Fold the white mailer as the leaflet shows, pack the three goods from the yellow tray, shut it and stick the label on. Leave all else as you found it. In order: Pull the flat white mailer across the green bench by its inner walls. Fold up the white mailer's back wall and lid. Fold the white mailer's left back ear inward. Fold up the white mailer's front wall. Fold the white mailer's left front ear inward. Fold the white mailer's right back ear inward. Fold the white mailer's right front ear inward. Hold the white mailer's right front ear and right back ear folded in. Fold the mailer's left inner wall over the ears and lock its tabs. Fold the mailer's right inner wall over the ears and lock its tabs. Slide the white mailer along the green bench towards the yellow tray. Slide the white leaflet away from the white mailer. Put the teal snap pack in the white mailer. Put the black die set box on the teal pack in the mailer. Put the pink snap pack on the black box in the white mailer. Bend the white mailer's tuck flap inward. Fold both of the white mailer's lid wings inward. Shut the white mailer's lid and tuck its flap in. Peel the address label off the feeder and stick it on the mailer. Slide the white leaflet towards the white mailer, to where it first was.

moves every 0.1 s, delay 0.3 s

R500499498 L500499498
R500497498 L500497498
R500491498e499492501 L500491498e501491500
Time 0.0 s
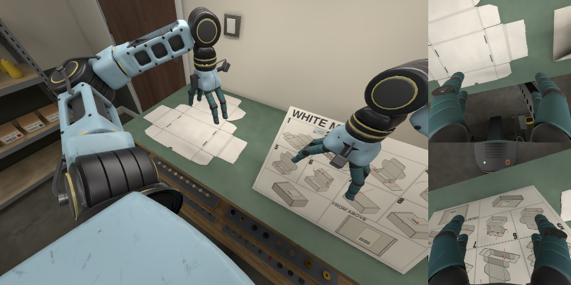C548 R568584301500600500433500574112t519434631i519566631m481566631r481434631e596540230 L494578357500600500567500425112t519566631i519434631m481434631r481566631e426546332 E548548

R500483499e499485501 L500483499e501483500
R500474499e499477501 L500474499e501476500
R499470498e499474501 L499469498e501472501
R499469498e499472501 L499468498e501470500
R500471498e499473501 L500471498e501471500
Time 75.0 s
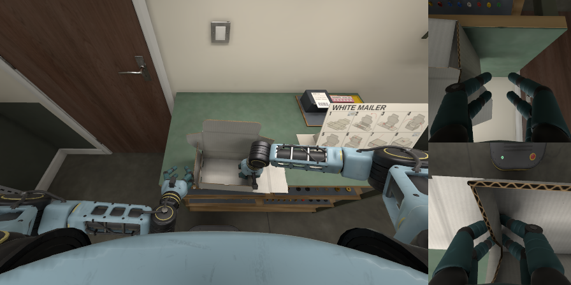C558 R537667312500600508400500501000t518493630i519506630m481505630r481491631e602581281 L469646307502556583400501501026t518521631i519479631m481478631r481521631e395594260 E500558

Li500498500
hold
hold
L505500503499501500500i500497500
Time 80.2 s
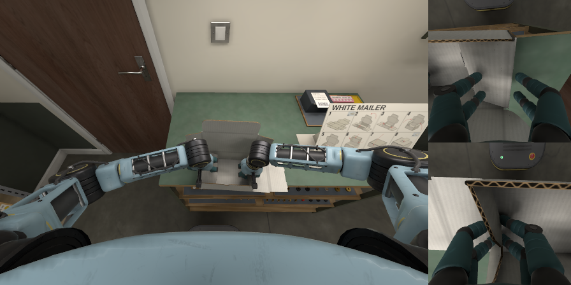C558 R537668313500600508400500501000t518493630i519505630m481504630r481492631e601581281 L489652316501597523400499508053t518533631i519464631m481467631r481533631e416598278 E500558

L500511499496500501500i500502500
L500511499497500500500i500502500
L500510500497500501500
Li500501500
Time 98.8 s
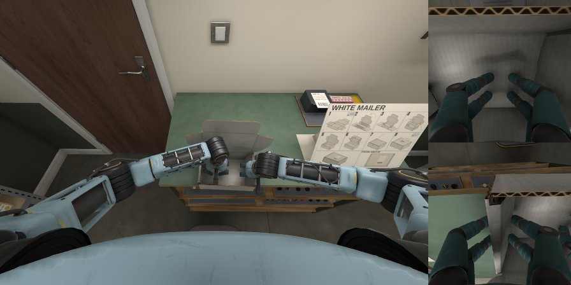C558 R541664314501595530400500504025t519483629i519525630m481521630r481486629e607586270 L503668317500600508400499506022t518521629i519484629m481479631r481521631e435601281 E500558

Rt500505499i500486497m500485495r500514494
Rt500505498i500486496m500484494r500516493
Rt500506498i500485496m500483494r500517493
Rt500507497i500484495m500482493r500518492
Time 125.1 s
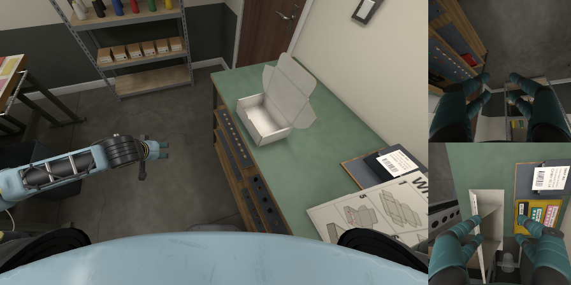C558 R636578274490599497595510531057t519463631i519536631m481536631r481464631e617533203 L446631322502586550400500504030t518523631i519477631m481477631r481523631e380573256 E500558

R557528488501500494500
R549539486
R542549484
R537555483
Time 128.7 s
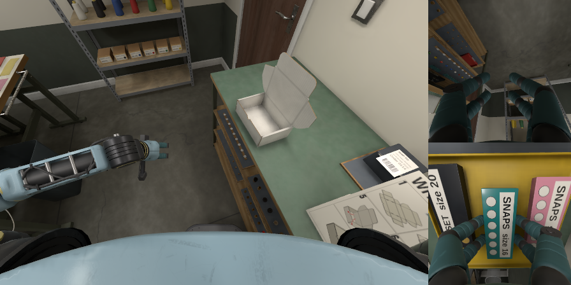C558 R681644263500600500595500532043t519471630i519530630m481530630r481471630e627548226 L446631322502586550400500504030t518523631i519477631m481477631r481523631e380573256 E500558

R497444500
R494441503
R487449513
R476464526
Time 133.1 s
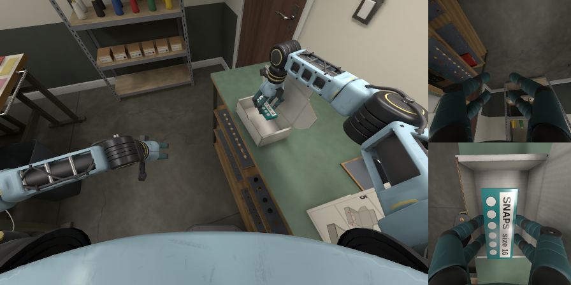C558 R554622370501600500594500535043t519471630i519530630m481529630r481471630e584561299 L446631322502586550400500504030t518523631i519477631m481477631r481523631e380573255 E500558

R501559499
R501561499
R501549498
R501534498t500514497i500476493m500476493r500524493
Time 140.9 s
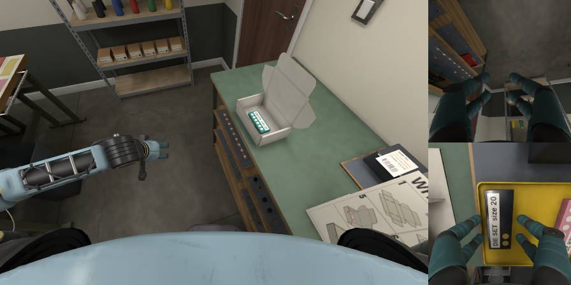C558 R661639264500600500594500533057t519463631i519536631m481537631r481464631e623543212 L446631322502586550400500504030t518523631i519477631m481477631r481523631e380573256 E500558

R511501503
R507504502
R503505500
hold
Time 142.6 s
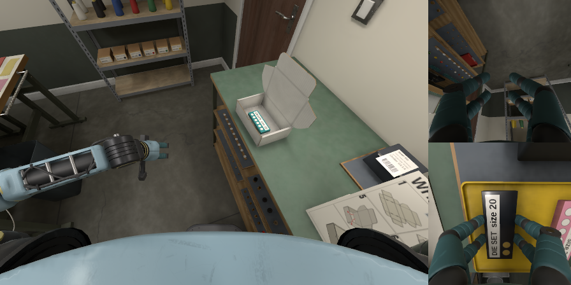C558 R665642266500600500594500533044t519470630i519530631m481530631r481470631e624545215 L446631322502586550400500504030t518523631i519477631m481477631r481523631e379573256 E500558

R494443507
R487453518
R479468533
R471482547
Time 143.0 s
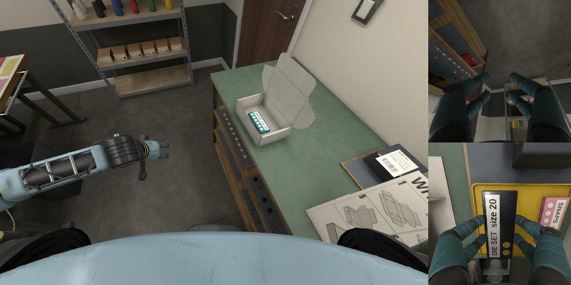C558 R665628266500600501594500533044t519470630i519530631m481530631r481470631e622541211 L446631322502586550400500504030t518523631i519477631m481477631r481523631e379573256 E500558

R466490556500499500500
R463494560
R462495561500499500500
R462495560
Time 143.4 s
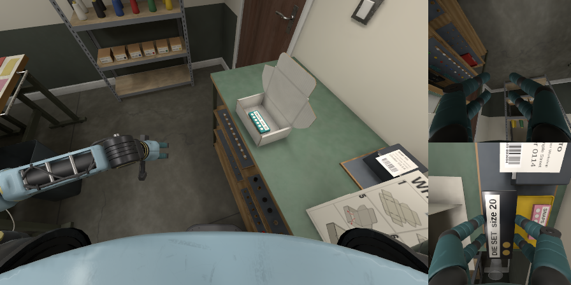C558 R660616275500600500594500533044t519470630i519530631m481530631r481470631e623540212 L446631322502586551400500504030t518523631i519477631m481477631r481523631e380573256 E500558

R462495560
R461495557501499500500
R459496552
R454496543
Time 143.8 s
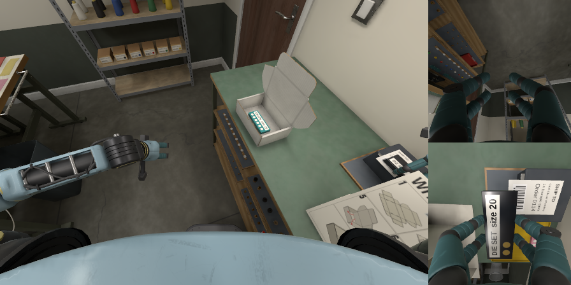C558 R648614295500600499594500534044t519470630i519530631m481530631r481470631e626543223 L446631322502586550400500504030t518523631i519477631m481477631r481523631e380573256 E500558

R449497531
R443497516
R438498502
R434499492
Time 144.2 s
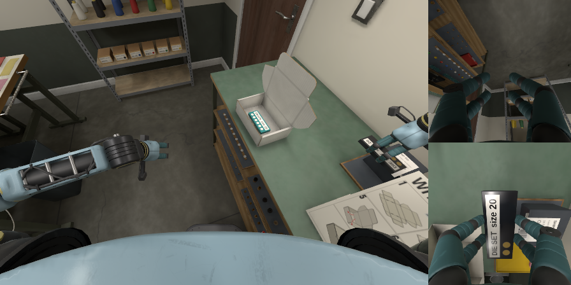C558 R637613311500600500594500535044t519470630i519530631m481530631r481470631e628547237 L446631322502586550400500504030t518523631i519477631m481477631r481523631e380573256 E500558

R432499486
R430500483
R430500482
R431500485
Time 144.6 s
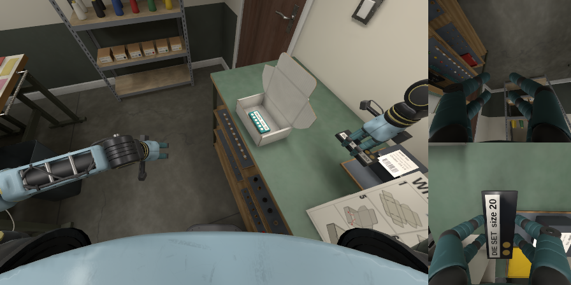C558 R616613316501600500594499535044t519470630i519530631m481530631r481470631e628549240 L446631322502586550400500504030t518523631i519477631m481477631r481523631e380573256 E500558

R434501490
R440502500e495512535
R448504514e490512545
R457505530
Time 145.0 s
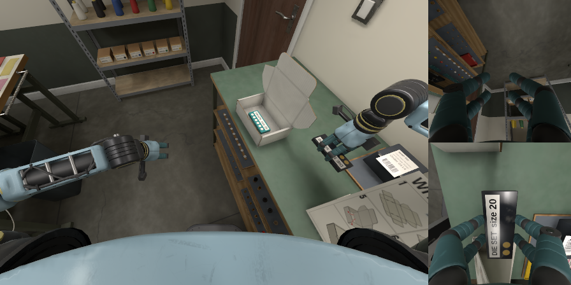C558 R594613311501600501594499535044t519470630i519530631m481530631r481470631e628550243 L446631322502586550400500504030t518523631i519477631m481477631r481523631e380573256 E500558

R465506545
R471507556
R474508562
R476508565
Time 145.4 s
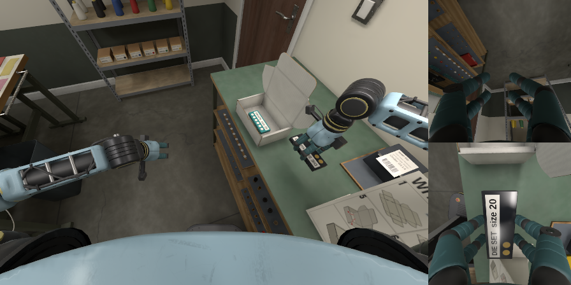C558 R578614313500600500594500535044t519470630i519530631m481530631r481470631e625554256 L446631322502586550400500504030t518523631i519477631m481477631r481523631e380573256 E500558

R476509566
R477509566
R477509566
R477508566
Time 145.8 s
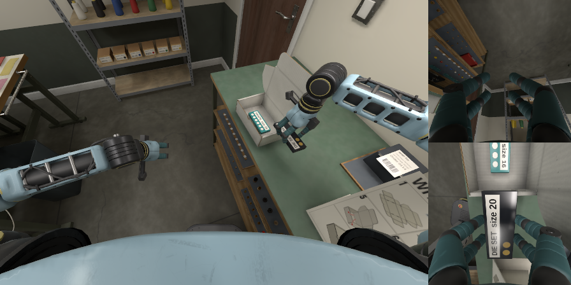C558 R567617334500600499594500535044t519470630i519530631m481530631r481470631e615559275 L446631322502586550400500504030t518523631i519477631m481477631r481523631e380573256 E500558

R477508566e435500542
R481507554
R488504533
R495501515
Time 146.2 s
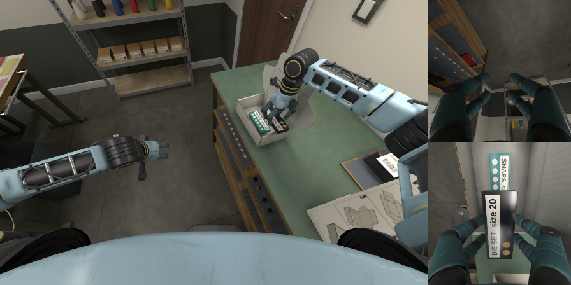C558 R560620355500600499594500535044t519470630i519530631m481530631r481470631e599562290 L446631322502586550400500504030t518523631i519477631m481477631r481523631e380573255 E500558

R500500503
hold
hold
hold
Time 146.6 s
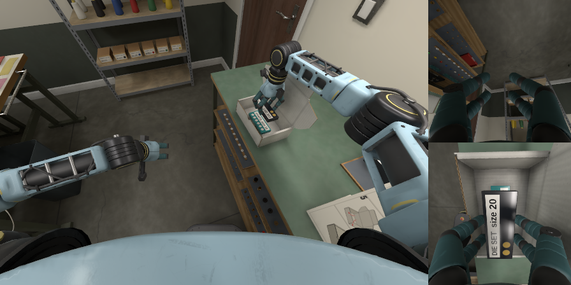C558 R555622369500600499594500535044t519470630i519530631m481530631r481470631e585561298 L446631321502586550400500504030t518523631i519477631m481477631r481523631e380573255 E500558

hold
hold
R500499499
hold
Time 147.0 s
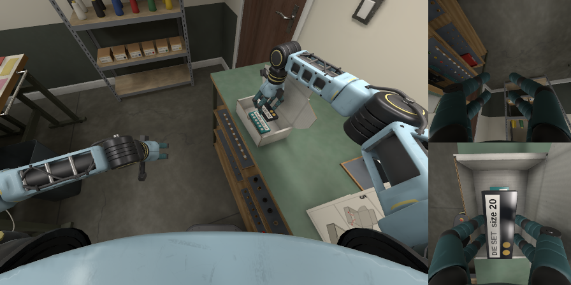C558 R555623370500600500594500535044t519470630i519530631m481530631r481470631e584561299 L446631322502586550400500504030t518523631i519477631m481477631r481523631e380573255 E500558

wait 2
R501518499
R501535499
R502548499
R501547499
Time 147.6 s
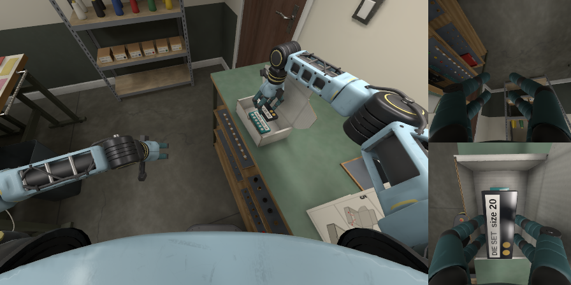C558 R555623370500600500594500535044t519470630i519530631m481530631r481470631e584561299 L446631322502586550400500504030t518523631i519477631m481477631r481523631e380573255 E500558

R501537498
R501526498t500515497i500475493m500476493r500525493
Rt500505499i500491498m500492498r500509498
Rt500499500i500501500m500501500r500499500
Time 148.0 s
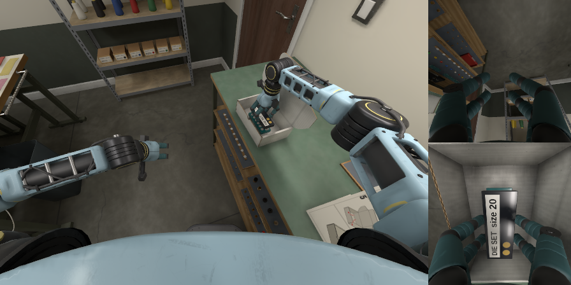C558 R555637370500600500594500535044t519470630i519530631m481530631r481470631e581567299 L446631322502586550400500504030t518523631i519477631m481477631r481523631e380573255 E500558

Rt500497500i500503500m500503500r500497500
R500500498t500495500i500505500m500505500r500495500
hold
hold
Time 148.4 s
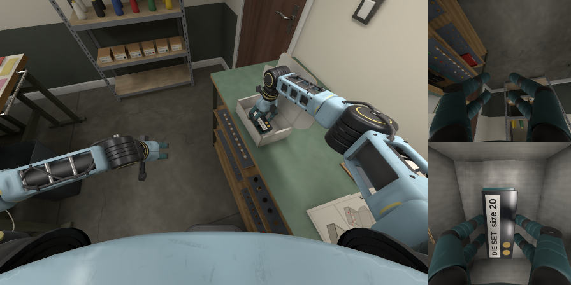C558 R555642370500600500594500535047t519469630i519532631m481532631r481468631e579570299 L446631322502586550400500504030t518523631i519477631m481477631r481523631e380573255 E500558

hold
R501496499
R500478499r500499500
R500457498t500499500e513480502
R501443495
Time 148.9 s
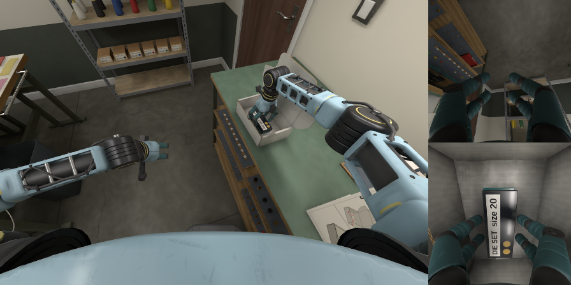C558 R555642370500600500594499535055t519465630i519536631m481536631r481465631e579570299 L446631322502586550400500504030t518523631i519477631m481477631r481523631e380573255 E500558

R503442488
R509454472
R516468455
R521481441
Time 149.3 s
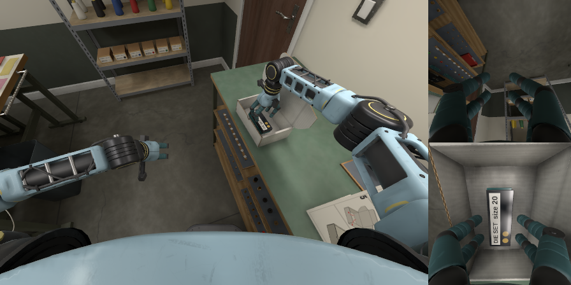C558 R555635370500600501594499535056t519464630i519536631m481536631r481464631e583565298 L446631322502586550400500504030t518523631i519477631m481477631r481523631e380573255 E500558

R524488433
R524491430e552493455
R524492429
R524492429
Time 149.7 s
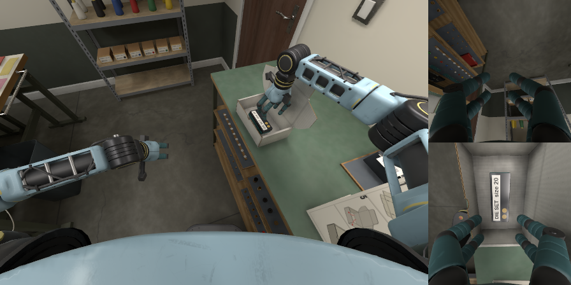C558 R559620359501600502594499535056t519464630i519536631m481536631r481464631e598561292 L446631322502586550400500504030t518523631i519477631m481477631r481523631e380572255 E500558

R524493429
R525493431
R527493434
R532494445
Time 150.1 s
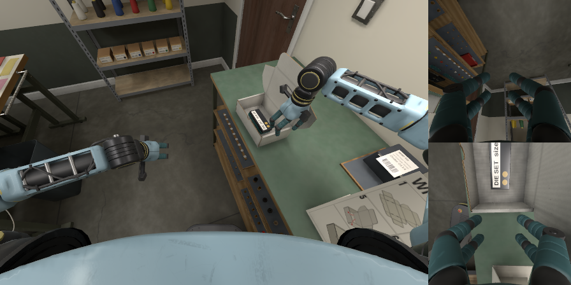C558 R566617337500600502594499535056t519464630i519536631m481536631r481464631e614559276 L446631322502586550400500504030t518523631i519477631m481477631r481523631e380573255 E500558

R539495458
R549496476
R558497491
R565498503
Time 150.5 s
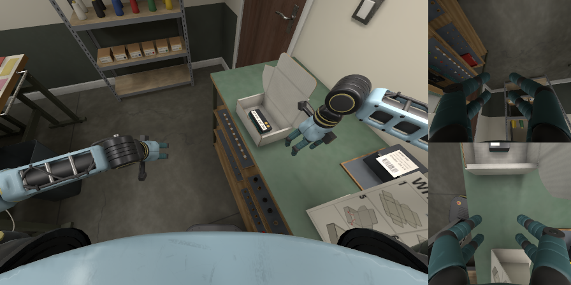C558 R574615318500600502594499535056t519464630i519536631m481536631r481464631e625555257 L446631322502586550400500504030t518523631i519477631m481477631r481523631e380573256 E500558

R569498510
R571499514
R571499514
R570499512
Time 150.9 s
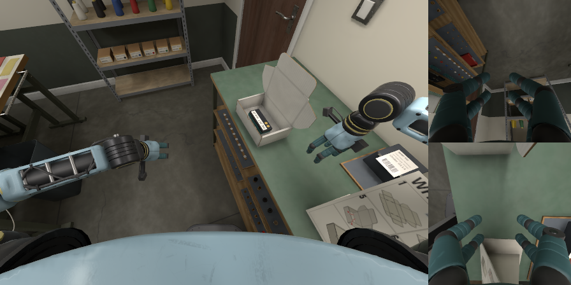C558 R589614311500600501594500535056t519464630i519536631m481536631r481464631e628550244 L446631322502586550400500504030t518523631i519477631m481477631r481523631e380573256 E500558

R569499507
R567499499
R565499489501501498500
R562500476
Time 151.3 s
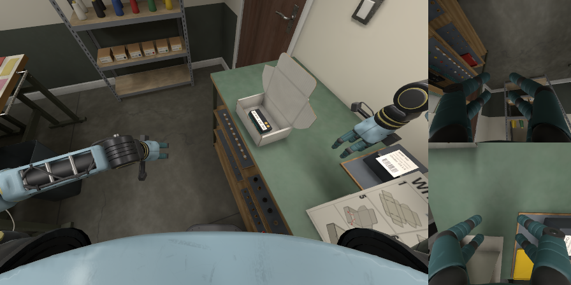C558 R615614316499600500594501535056t519464630i519536631m481536631r481464631e628549241 L446631322502586550400500504030t518523631i519477631m481477631r481523631e380573256 E500558

R560501466501502497500e501493477
R558501459e500494474
R556501455501502497500
R556502453
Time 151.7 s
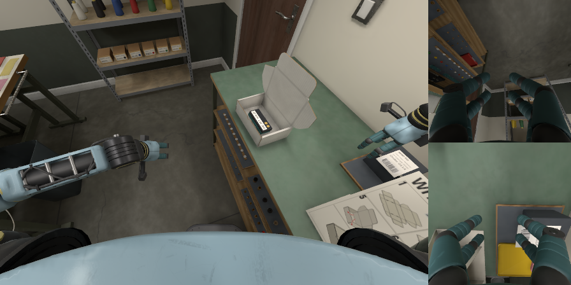C558 R637614314500600500594500535056t519464630i519536631m481536631r481464631e628548238 L446631322502586550400500504030t518523631i519477631m481477631r481523631e380573256 E500558

R556502453500502498500
R556502453500502498500
R556501453500502498500
R555501453500502498500
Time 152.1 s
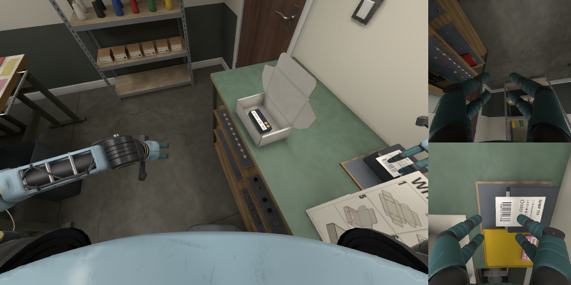C558 R656615301502600501594498533056t519464630i519536631m481536631r481464631e627546230 L446631322502586550400500504030t518523631i519477631m481477631r481523631e380573256 E500558

R555501453501502497500
R553505455500502497500
R549511460500502498500
R539528473
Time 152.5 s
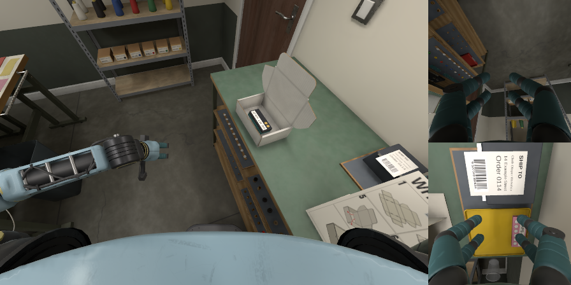C558 R674616286503600501595497531056t519464630i519536631m481536631r481464631e627544226 L446631322502586550400500504030t518523631i519477631m481477631r481523631e380573256 E500558

R528541485
R516536494500500498500
R507521498
hold
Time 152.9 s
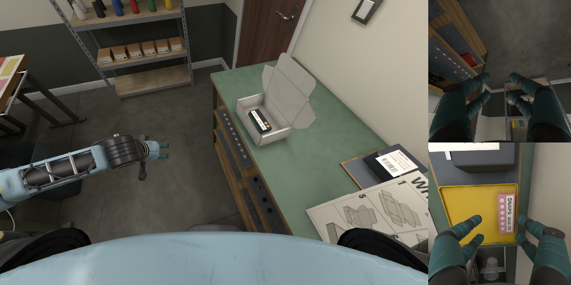C558 R691619273504600502596496529056t519464630i519536631m481536631r481464631e627546229 L446631322502586550400500504030t518523631i519477631m481477631r481523631e380573256 E500558

hold
hold
hold
hold
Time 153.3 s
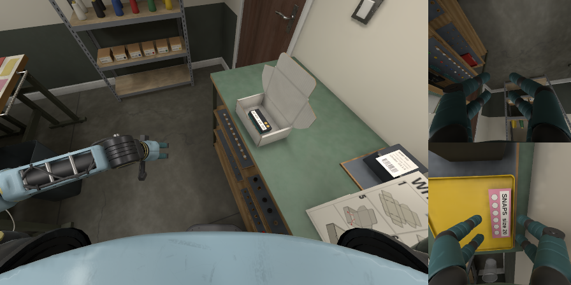C558 R695629271505600502596494529056t519464630i519536631m481536631r481464631e628550235 L446631322502586550400500504030t518523631i519477631m481477631r481523631e379573256 E500558

hold
R498499500
hold
hold
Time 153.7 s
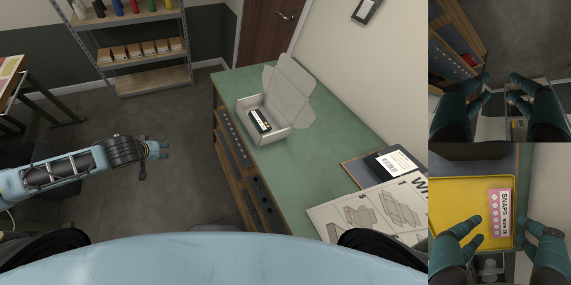C558 R695629271506600502596494529056t519464630i519536631m481536631r481464631e628550236 L446631322502586550400500504030t518523631i519477631m481477631r481523631e380573256 E500558

hold
R501512500500499499500
R502524500501499498500
R503532501501498498500
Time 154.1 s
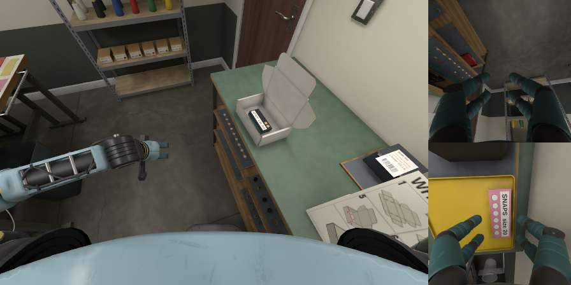C558 R695629272506600502596494529056t519464630i519536631m481536631r481464631e628550235 L446631322502586550400500504030t518523631i519477631m481477631r481523631e380573256 E500558

R502532501501498498500
R501526500
R500519499
R496511497499500501500
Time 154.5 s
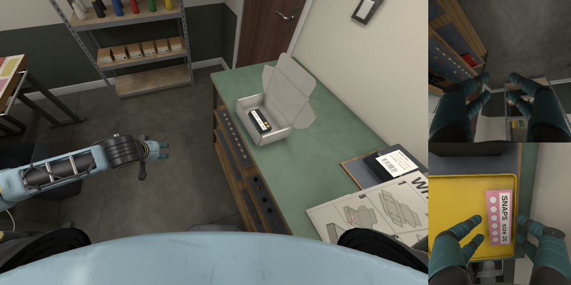C558 R696636272507600503595493530056t519464630i519536631m481536631r481464631e628552239 L446631322502586550400500504030t518523631i519477631m481477631r481523631e380573256 E500558

R491504496499500503500
R487500495498500504500
R486498495498500505500
R488501496498500505500
